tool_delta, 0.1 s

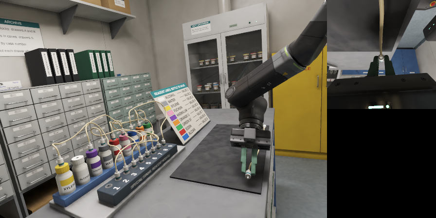R 207 308 517, -34 72 -61, 90 6 -44, 14. Base. Camera 356, -2 19 98, 99 13 0

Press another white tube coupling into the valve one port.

R477476496500511486486 B500500500
